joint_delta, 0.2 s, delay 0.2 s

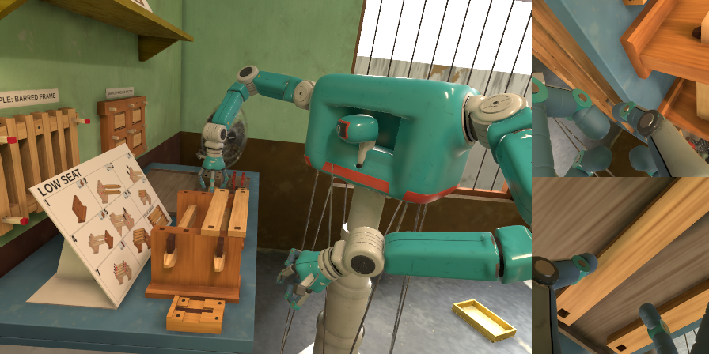R joints 8 98 -50 115 -101 48 61, 252 -521 78, 0 0 -100, -83 55 0, 53, tips 0 -33 123, 96 0 109, 0 33 124, -94 0 110. L joints 47 46 -75 100 -106 27 26, 432 70 79, 20 -71 -68, 81 -27 52, 6, tips 0 0 123, 19 0 91, 0 -19 91, -19 0 91. Torso joints 593. Base. Camera 866 456 505, -64 -70 -31, -76 65 10

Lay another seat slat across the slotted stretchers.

R485432480440449482494489t500505500i499500501m500495500r498500498 L500500500500499500501499t500500500i499500501m500499500r501500501 B500500500
